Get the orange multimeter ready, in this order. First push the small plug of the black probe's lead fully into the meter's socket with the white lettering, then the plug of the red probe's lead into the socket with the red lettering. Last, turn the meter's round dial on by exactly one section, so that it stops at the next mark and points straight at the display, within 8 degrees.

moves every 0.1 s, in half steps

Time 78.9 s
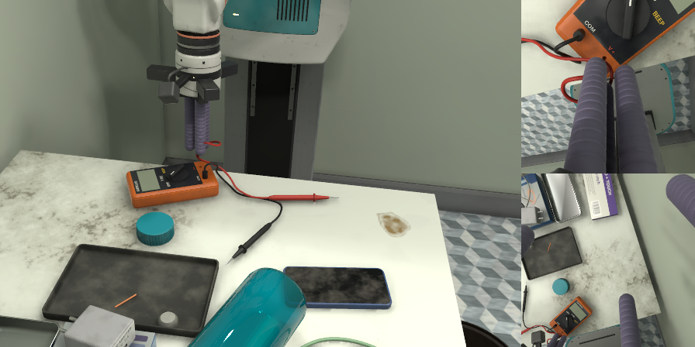C534 R410545413484581444409465476116e470488534 L481630455500599488402502518010e566518473

L480496518
L471494524e472502502
L469494528e470504503
L472496526e472502502
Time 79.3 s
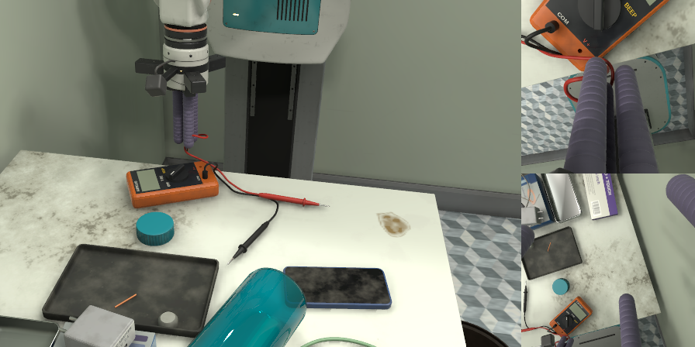C534 R410545413484581444409465476116e470488534 L476630460500599488402502518010e561517474

L482498517e480502500
L501500502e498504496
L518500487e516508492
L532500479e528508489
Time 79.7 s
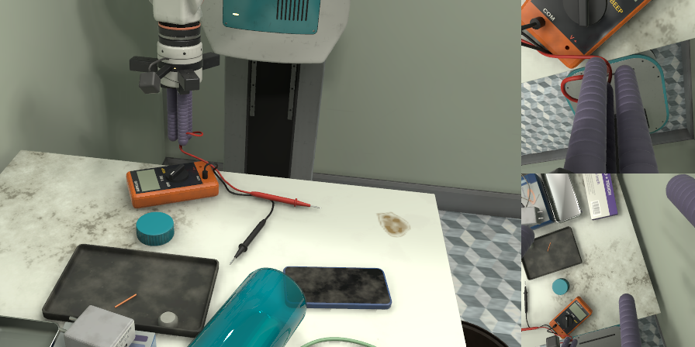C534 R410545413484581444409466476116e470488534 L475630460500599488402502518010e560517474

L536502477e531508490
L532504479e524508491
L526506486e518508492
L515504493499500498500
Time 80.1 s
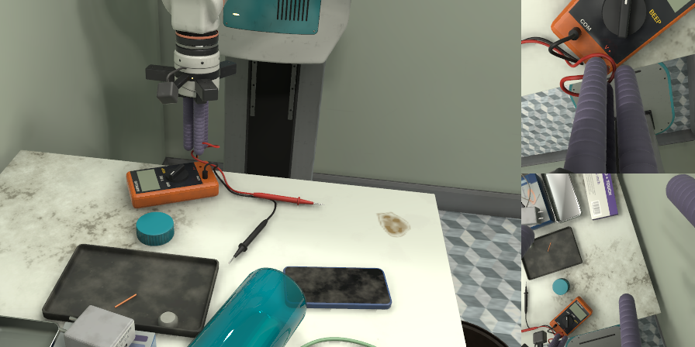C534 R411545413484581444409466476116e470488534 L481631456499599488402502518010e566518472

hold
hold
hold
hold
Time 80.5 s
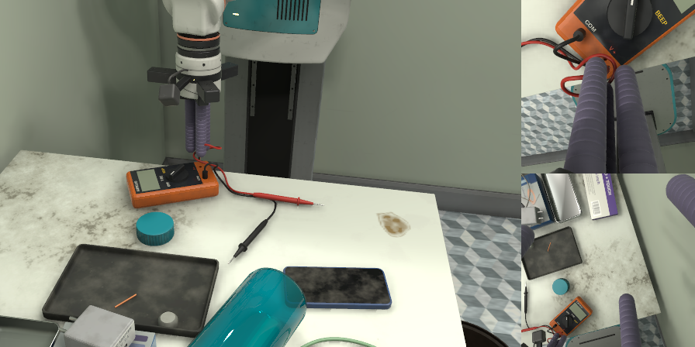C534 R410545413484581444409466476116e470488534 L482631455500599488402502518010e566518472

hold
L503498501
hold
L503498501
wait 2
L501504502
L501508502
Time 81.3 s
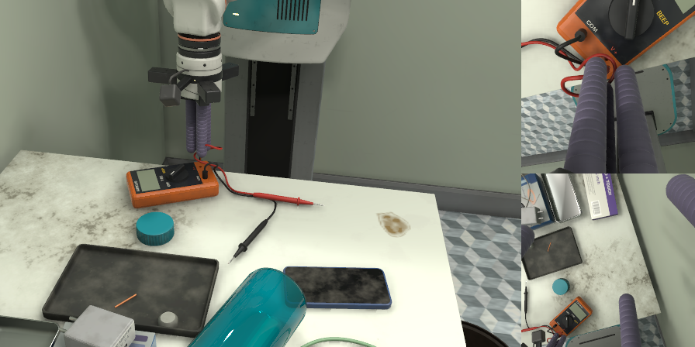C534 R411545413484581444409465476116e470488534 L482632455500599488402502518010e566518472

L501508502
L501506502
L503504501
L504502498
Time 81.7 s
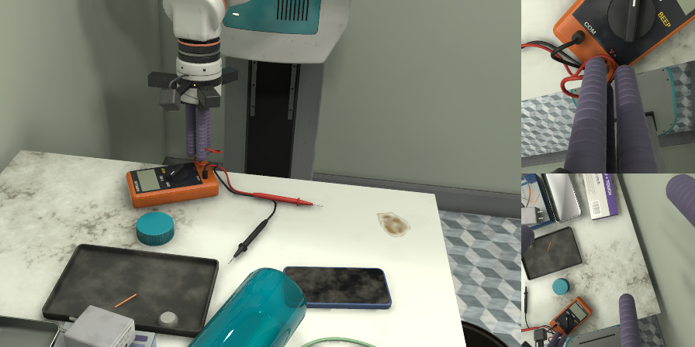C534 R410545413484581444409465476116e470488534 L482633455500599488402502518010e565519472

L504502498
hold
L502500499
L502500499
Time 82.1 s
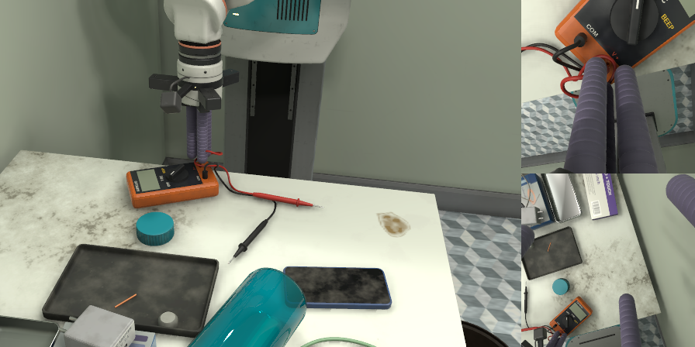C534 R411545413484581444409465476116e470488534 L482634455500599488402502518010e565519472

L502500499
L502498499
L502500499
hold
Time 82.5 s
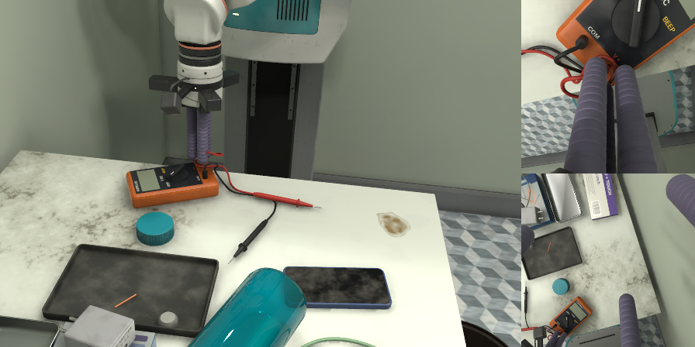C534 R411545413484581444409465476116e470488534 L482634454500599488402502518010e565519472

hold
L501502502
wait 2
L501500502
L501496502
L500496504
L498498505
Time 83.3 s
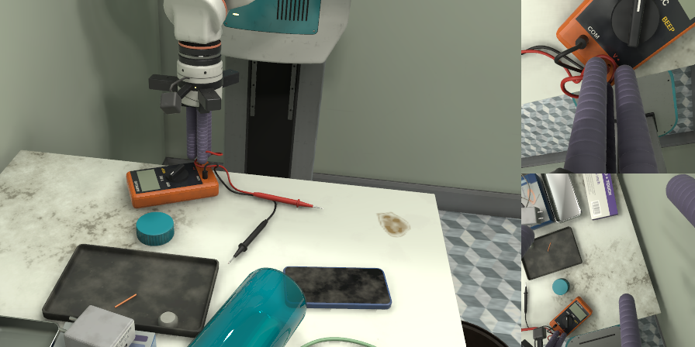C534 R410545413484581444409466476116e470488534 L482634454500599488402502518010e565519472

hold
L500500500
L502500499
L504500498
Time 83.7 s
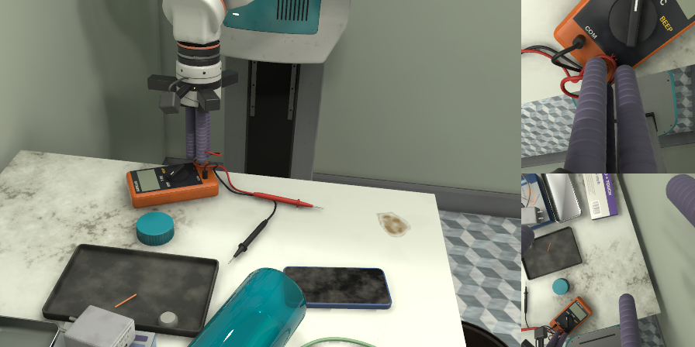C534 R410545413484581444409466476116e470488534 L482634454500599488402502518010e565519472

hold
L502500499
hold
hold
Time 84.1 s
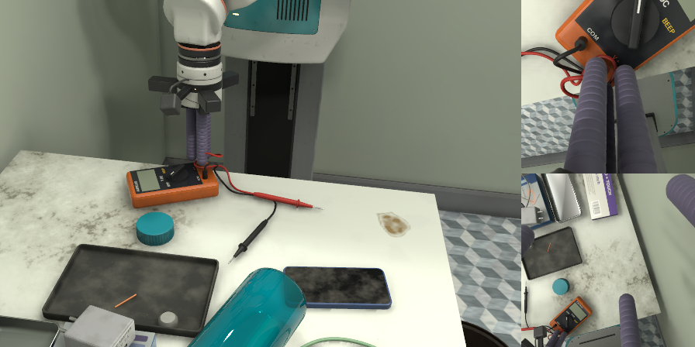C534 R411545413484581444409466476116e470488534 L482634454500599488402502518010e565519472

L501500502
hold
hold
L502500504493500499500e491498504
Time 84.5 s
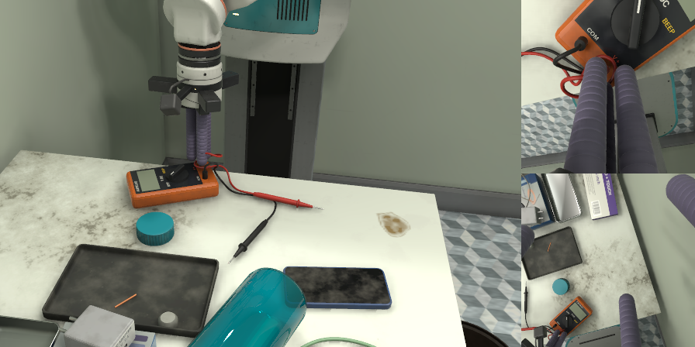C534 R411545413484581444409465476116e470488534 L482635454500599487402503518010e565519472

L502500504485500496500e478486514
L500500504482500495500
L500500504484500494500
L500502504484500494500
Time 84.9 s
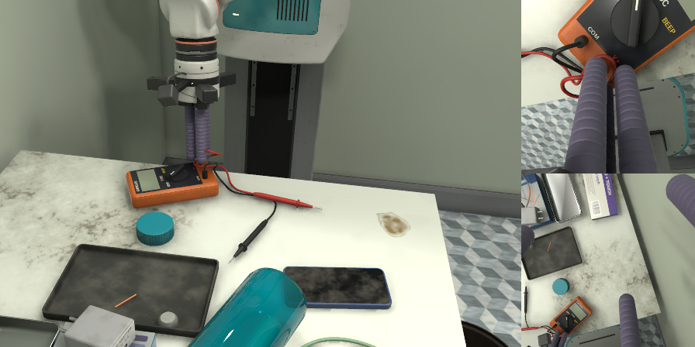C534 R410545413484581444409465476116e470488534 L482635455504597475402509517010e559515476

L502502504482500495500
L501504502484500494500
L501504502487500495500
L501504502489500496500
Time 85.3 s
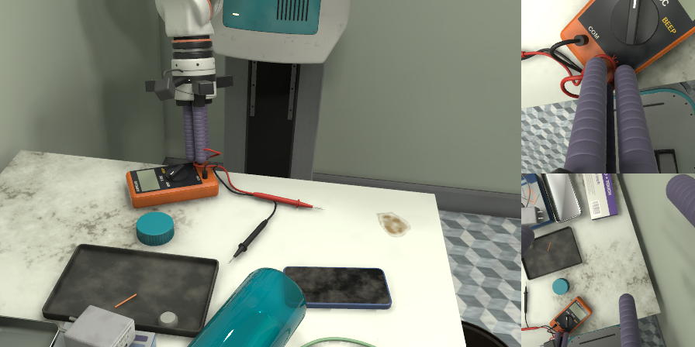C534 R410545413484581444409465476116e470488534 L482635455508593463402515516010e550511483

L501504502
hold
L503502501500500500500
Le503508492
hold
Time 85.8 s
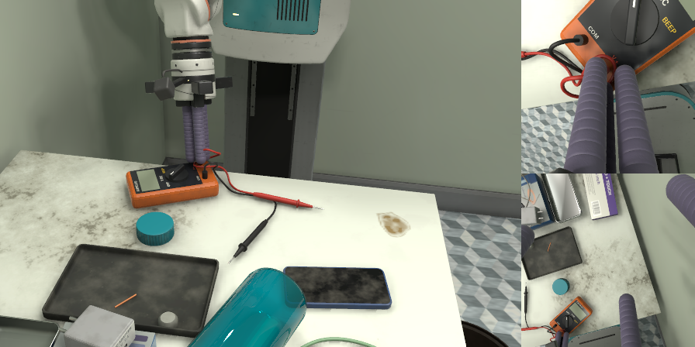C534 R410545413484581444409466476116e470488534 L482636455509592462403516516010e548510484

hold
L503500501
L503498501500500500510
L503498501500500500504
